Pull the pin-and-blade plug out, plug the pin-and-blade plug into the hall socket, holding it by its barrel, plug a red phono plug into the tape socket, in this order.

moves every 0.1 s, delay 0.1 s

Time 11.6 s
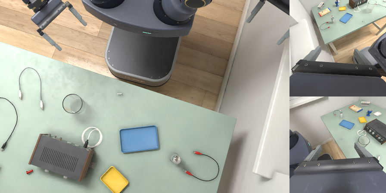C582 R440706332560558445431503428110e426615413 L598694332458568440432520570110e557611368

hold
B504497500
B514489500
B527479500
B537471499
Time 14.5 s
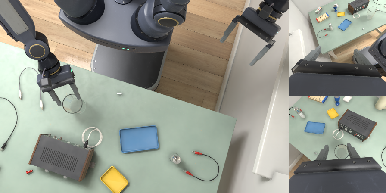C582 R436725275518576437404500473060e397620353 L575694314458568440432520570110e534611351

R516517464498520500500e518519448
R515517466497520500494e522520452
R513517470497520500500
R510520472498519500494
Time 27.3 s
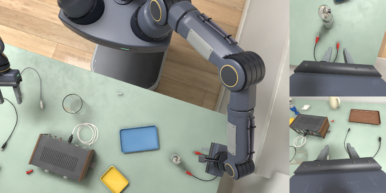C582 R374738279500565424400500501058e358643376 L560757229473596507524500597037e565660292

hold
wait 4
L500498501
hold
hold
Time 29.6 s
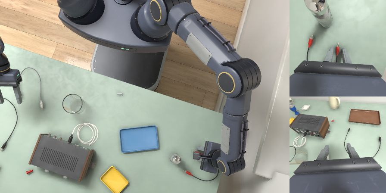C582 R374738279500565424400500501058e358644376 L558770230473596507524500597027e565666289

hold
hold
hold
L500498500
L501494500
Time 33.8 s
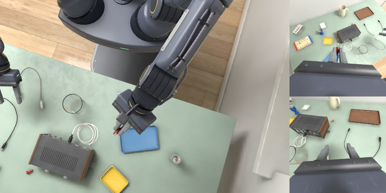C582 R373738279500565424400500501058e358644375 L476686252452575455431500572010e549617336

L463517505507498507500
L469519503506498506500
L471522504507496504500
L474523503507495501500
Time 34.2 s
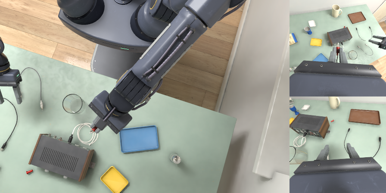C582 R373738279500565424400500501058e358643376 L462692254447575460429487570010e544618328

R500499501 L476525503507494499500
L475531503508494499500
L472540503509493499500
L472547502510493499500
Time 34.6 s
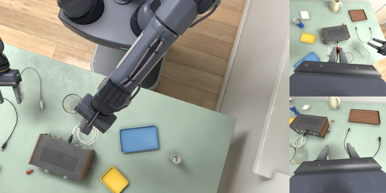C582 R373738279500565424400500501058e358643376 L449706255450580465423479561010e521617322

L472550503509493499500e446515481
L474549503509494499500e447519483
L474549503509494499500e447523484
L474549502509493500500e450527484
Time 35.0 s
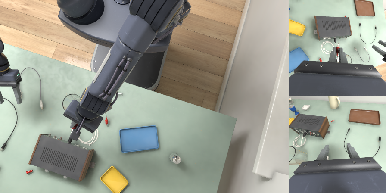C582 R373738279500565424400500501058e358643376 L437727256455585473418473550010e499625315

L474550503509493500500e450531487
L475550502508494499500e451535490
L475548502508494499500e452538494
L477542501508494500500e457538497
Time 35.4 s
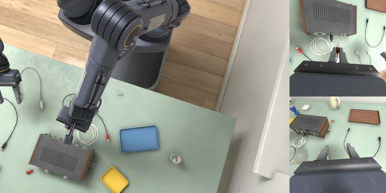C582 R373738279500565424400500501058e358643376 L426748256459589480413468538010e478639311

L481533499507495500500e466534498
L488520495e478524499
L493510493e486516500
L497502494
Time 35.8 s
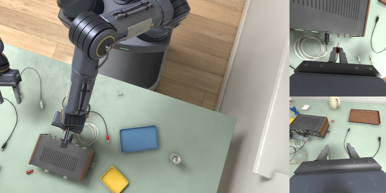C582 R373738279500565424400500501058e358643376 L419760255460590484411466530010e469649310

L499499497
hold
hold
hold
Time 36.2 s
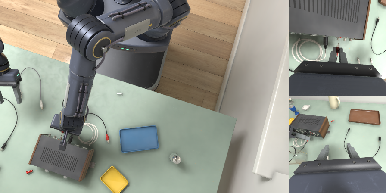C582 R373738279500565424400500501058e358643376 L418761253460590484411466530010e467651310

hold
hold
L502499500
hold
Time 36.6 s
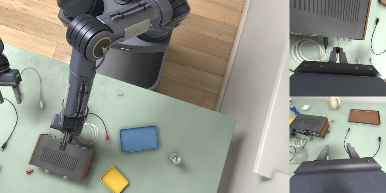C582 R373738279500565424400500501058e358643376 L418761253460590484411466530010e467651310

hold
hold
hold
hold
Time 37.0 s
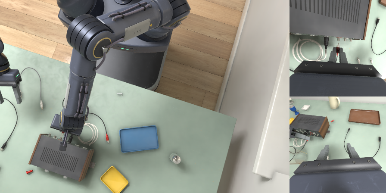C582 R373738279500565424400500501058e358643376 L418761253460590484411466530010e467651310

hold
hold
L501499499
L500500497
